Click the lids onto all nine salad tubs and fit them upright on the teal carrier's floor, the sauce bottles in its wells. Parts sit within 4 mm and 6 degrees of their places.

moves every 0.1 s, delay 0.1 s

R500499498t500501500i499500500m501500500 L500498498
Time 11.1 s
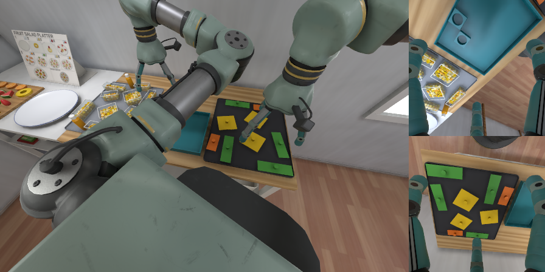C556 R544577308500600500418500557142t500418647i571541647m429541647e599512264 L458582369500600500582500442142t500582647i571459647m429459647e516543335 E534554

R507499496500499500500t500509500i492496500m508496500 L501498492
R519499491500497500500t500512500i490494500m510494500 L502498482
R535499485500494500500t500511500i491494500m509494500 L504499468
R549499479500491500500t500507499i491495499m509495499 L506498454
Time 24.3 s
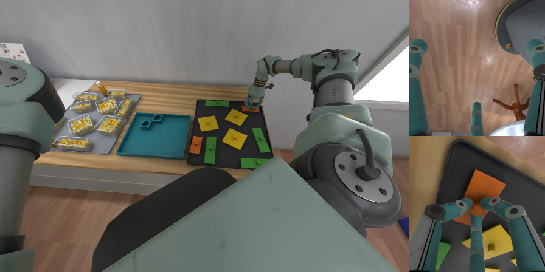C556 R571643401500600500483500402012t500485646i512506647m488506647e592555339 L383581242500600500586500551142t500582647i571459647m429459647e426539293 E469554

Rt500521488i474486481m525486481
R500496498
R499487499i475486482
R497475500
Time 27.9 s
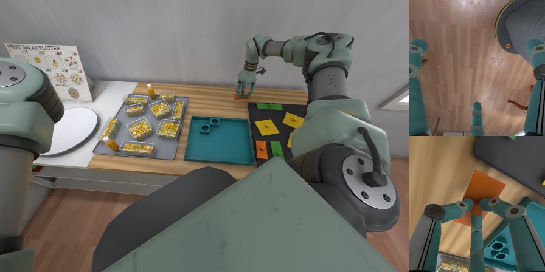C556 R556625407500600500486500401010t500486646i511506646m489506646e587547343 L383581242500600500586500551142t500582647i571459647m429459647e429539293 E469554

B544560500
B543559500
B543558500
B541556500
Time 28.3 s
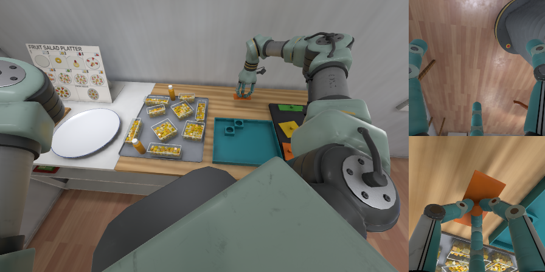C556 R556625407500600500486500401010t500486646i511506646m489506646e587547343 L383581242500600500586500551142t500582647i571459647m429459647e430539293 E469554

Ri476486482m524485482 B539553500
B537551500
B535548500
B533544500
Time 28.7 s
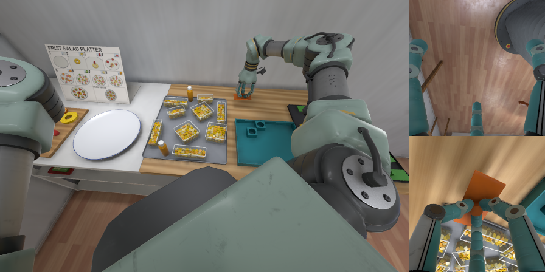C556 R556625407500600500486500401010t500486646i511506646m489506646e587547343 L383581242500600500586500551142t500582647i571459647m429459647e429538293 E469554

B530540501
B526536500
B522531500
B519526500
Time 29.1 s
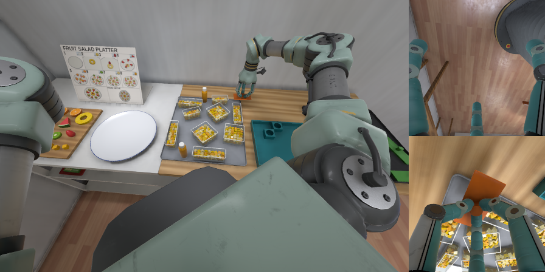C556 R557625406500600500486500401010t500486646i511506646m489506646e585547343 L383581242500600500586500551142t500582647i571459647m429459647e427538293 E469554

B516520500
B512515500
B507510500
B503505500
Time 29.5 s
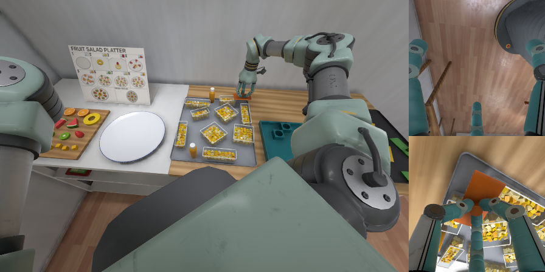C556 R557625406500600500486500401010t500486646i511506646m489506646e585547343 L383581241500600500586500551142t500582647i571459647m429459647e427538293 E469554

hold
hold
hold
hold
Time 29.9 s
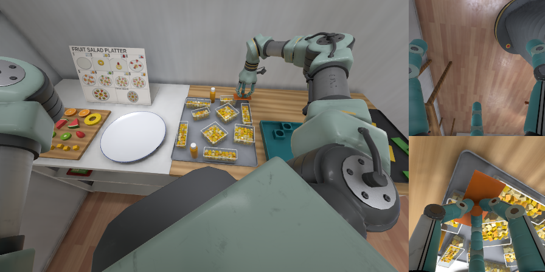C556 R556625407499600500486500401010t500486646i511506646m489506646e583547344 L383581242500600500586500551142t500582647i571459647m429459647e425538293 E469554

hold
hold
hold
hold
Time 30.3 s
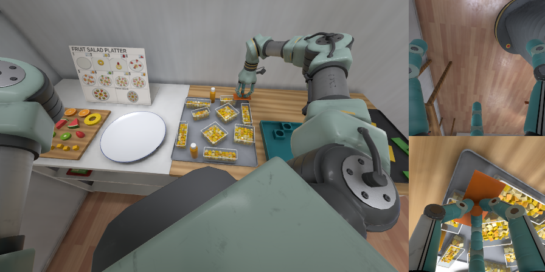C556 R556625407500600500486500401010t500486646i511506646m489506646e583547344 L383581242500600500586500551142t500582647i571459647m429459647e426539293 E469554

hold
hold
hold
R490496501
R480493505500499500500
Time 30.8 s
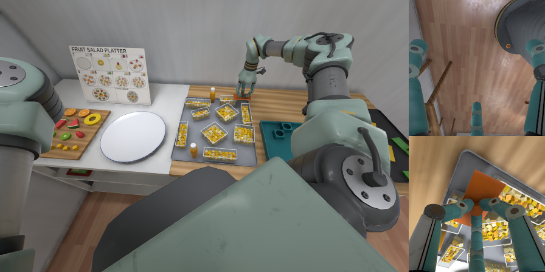C556 R556625407500600500486500401010t500486646i511506646m489506646e583547344 L383581242500600500586500551142t500582647i571459647m429459647e425539293 E469554

R467491509500498500500
R461492511500498499500
R461497510501498499500
R468502508501498499500
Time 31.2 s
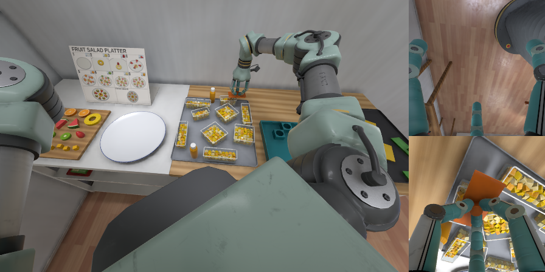C556 R545623410500600499488499401010t500486646i511506646m489506646e572547348 L383581242500600500586500551142t500582647i571459647m429459647e425539293 E469554

R480507505
R489509502
R496507500
hold
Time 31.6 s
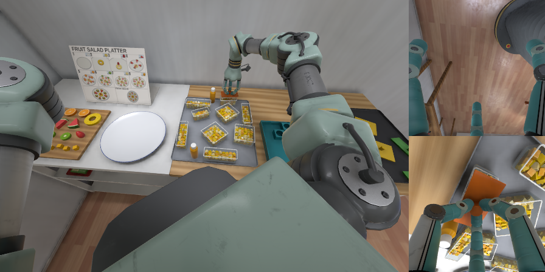C556 R539626413501600500490500401010t500486646i511506646m489506646e567549350 L383581242500600500586500551142t500582647i571459647m429459647e426538293 E469554

hold
hold
R500505497
R500512497
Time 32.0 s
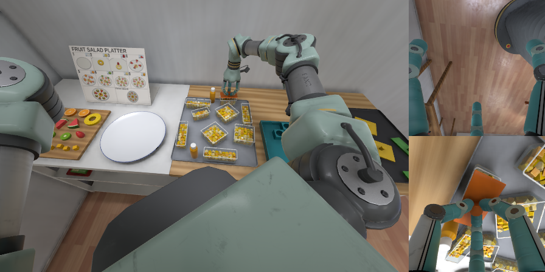C556 R538627413501600500490500401010t500486646i511506646m489506646e566550350 L383581242500600500586500551142t500582647i571459647m429459647e426538293 E469554

R500516497
R500515498
R500513498
R500512498
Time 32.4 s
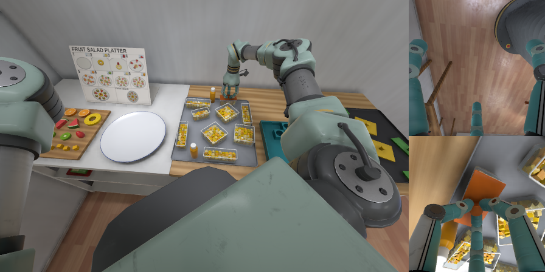C556 R538632413500600500489500401010t500486646i511506646m489506646e565553350 L383581242500600500586500551142t500582647i571459647m429459647e426539293 E469554

R500513498500500500500t500520488i477485483m523484483
R500512498i475486482m525486482
R501506498
R501500498
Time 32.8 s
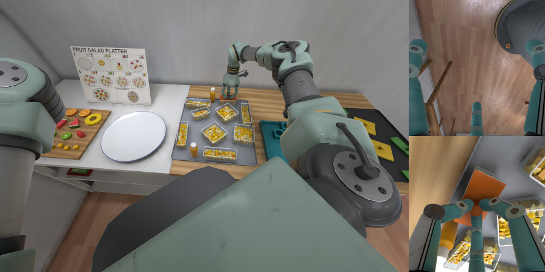C555 R538633414500600501489501401010t500486646i511506646m489506646e565554352 L383581242500600500586500551142t500582647i571459647m429459647e426539295 E469554

R501494498
R501490498
R500486498
R500484497
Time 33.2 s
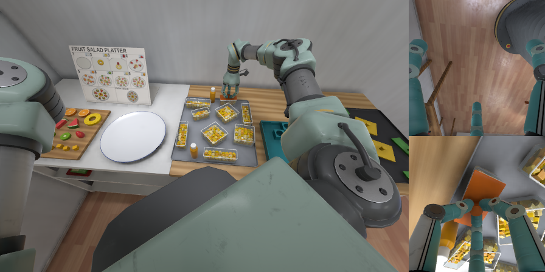C556 R538631413500600500489500401010t500486646i511506646m489506646e566552350 L383581242500600500586500551142t500582647i571459647m429459647e426538293 E469554

R499487496
hold
hold
R500498499
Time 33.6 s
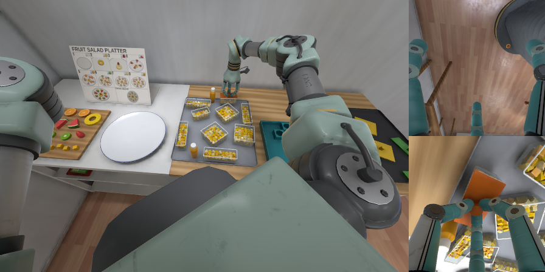C556 R538628413500600500489500401010t500486646i511506646m489506646e566551350 L383581242500600500586500551142t500582647i571459647m429459647e426538293 E469554

hold
hold
hold
R500484497
R501471497
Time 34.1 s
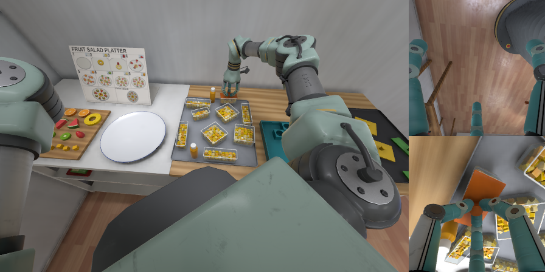C556 R538628413500600500489500401010t500486646i511506646m489506646e566550350 L383581242500600500586500551142t500582647i571459647m429459647e426538293 E469554

R504462494
R511464489
R523474477500501500500
R535485467500502500500
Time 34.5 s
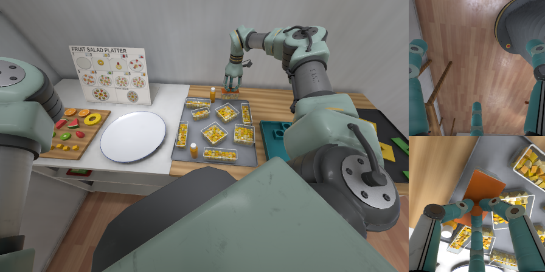C556 R540617411500600500490500401010t500486646i511506646m489506646e574543347 L383581242500600500586500551142t500582647i571459647m429459647e426538293 E469554

R545494458
R549497454500502500500
R551498452500502500500
R551498452500503500500
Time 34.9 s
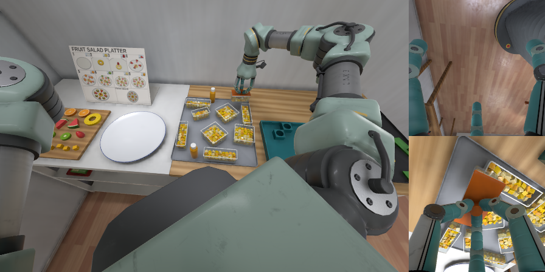C556 R553615399500600501487501401010t500486646i511506646m489506646e590542339 L383581242500600500586500551142t500582647i571459647m429459647e426538293 E469554

R551499452
R551499452499502500500
R551501452499502500500
R550504453499503500500
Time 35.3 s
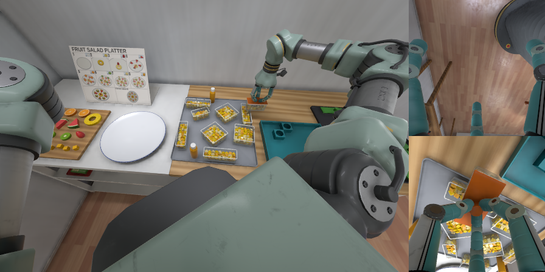C556 R571615383500600501485501401010t500486646i511506646m489506646e611548324 L383581242500600500586500551142t500582647i571459647m429459647e425539293 E469554

R546509457
R539513463500502499500
R527515474
R516515484
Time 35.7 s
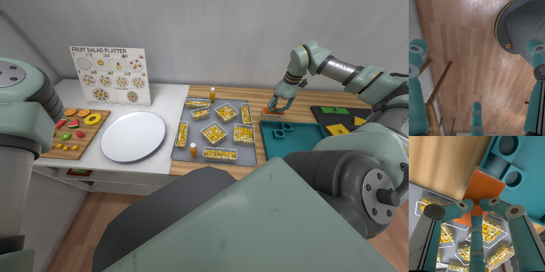C556 R587618368500600501482501402010t500486646i511506646m489506646e623559306 L383581242500600500586500551142t500582647i571459647m429459647e425539293 E469554

R507510493
hold
hold
hold
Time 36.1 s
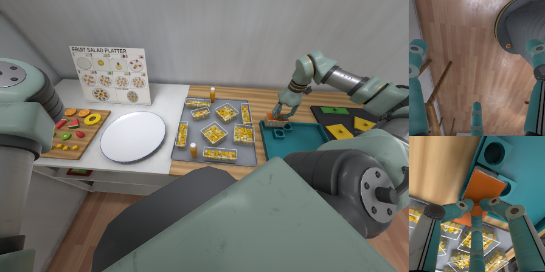C556 R591623364501600501481501402010t500486646i511506646m489506646e626562302 L382581242500600500586500551142t500582647i571459647m429459647e425539293 E469554

hold
R499501498
R499505498500501501500
R499510499
R499512499
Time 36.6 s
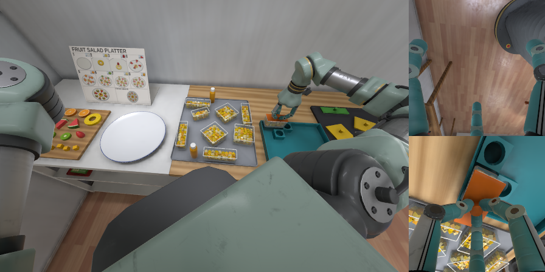C556 R591625364500600501481501402010t500486646i511506646m489506646e625562302 L383581242500600500586500551142t500582647i571459647m429459647e425539293 E469554

R499514499500500500500
R500515498
R500513498
R500509498e498495505
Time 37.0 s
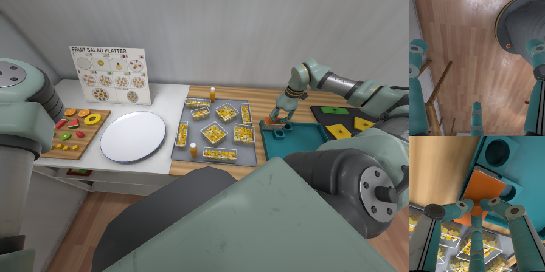C556 R591631364500600500480500402010t500486646i511506646m489506646e625562302 L383581242500600500586500551142t500582647i571459647m429459647e425539293 E469554

R499504499
hold
hold
hold
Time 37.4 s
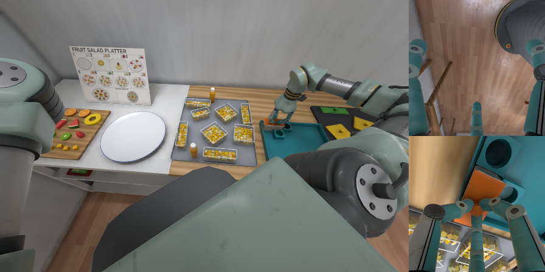C556 R591632364500600500480500402010t500486646i511506646m489506646e625561303 L383581242500600500586500551142t500582647i571459647m429459647e425539294 E469554

R500498499t500515492i480489487m519489487
R500497498t500505498i493496497m507496497
Rt500499500i501500500m499500500
R499497498t500498500i502501500m498501500
R499497499t500497499i503501499m498502499
R499495499t500497500i503502500m497502500
R500486498t500488500i511507500m489507500
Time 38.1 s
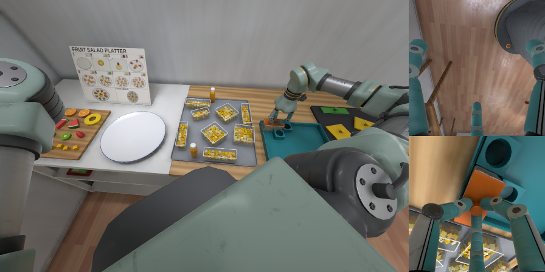C556 R591632364500600500480500402017t500482646i514507646m487508646e625561303 L383581242500600500586500551142t500582647i571459647m429459647e425539293 E469554

R502477497t500490500m490506500
R510474493t500494500i506504500m493504500
R520478488
R534486480
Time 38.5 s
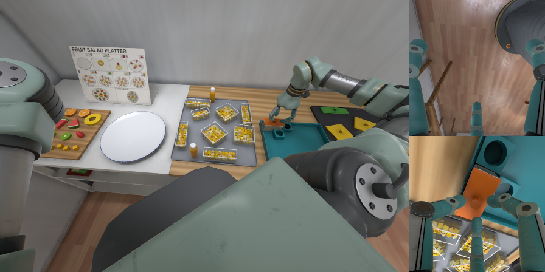C556 R593625363500600501481501402038t500473646i523513646m477513646e627562299 L383581242500600500586500551142t500582647i571459647m429459647e425539293 E469554

R546493474e513511465
R553498470e514510458
R556500469e512508459
R557501468e510505460
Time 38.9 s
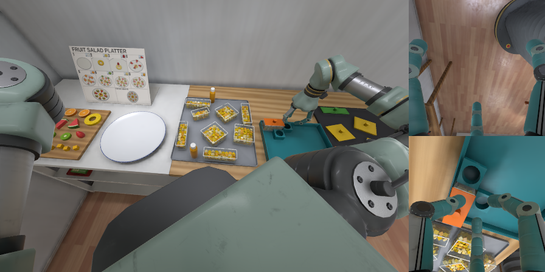C556 R608623354499600501481501402038t500473646i523513646m477513646e631565285 L383581242500600500586500551142t500582647i571459647m429459647e425539293 E469554

R557502468e508503462
R557503468e506502466
R557504469
R557504468
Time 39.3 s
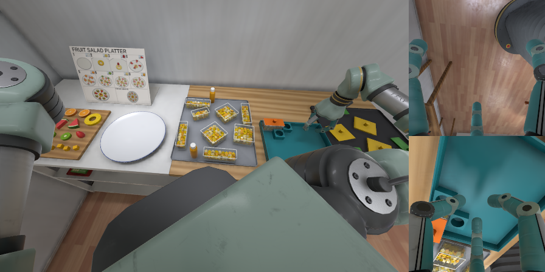C556 R626624345499600501481500402038t500473646i523513646m477513646e633566274 L382581242500600500586500551142t500582647i571459647m429459647e425539294 E469554

R556504468
R556505468e502497479
R556505469e501500484
R556506469e500501486
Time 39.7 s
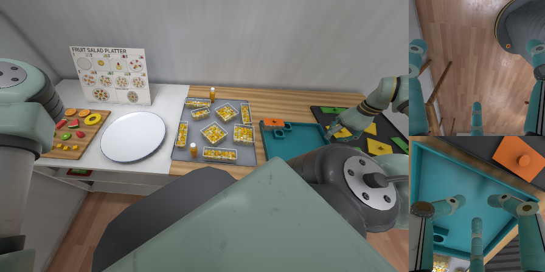C556 R646626334499600501481500402038t500473646i523513646m477513646e634565264 L382581242500600500586500551142t500582647i571459647m429459647e425539294 E469554

R556506468e501499492
R556508468e501498497
R555509469e500501502
R549511472e500504507
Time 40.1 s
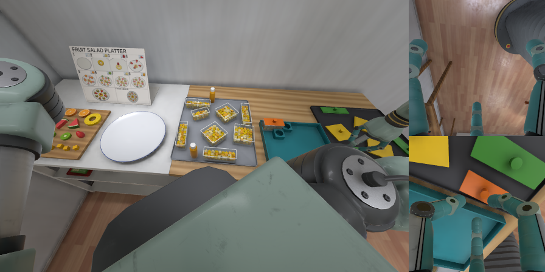C556 R665629323499600500481500402038t500473646i523513646m477513646e634564260 L382581242500600500586500551142t500582647i571459647m429459647e425539294 E469554

R541513477
R527515484
R516514490
R507509495
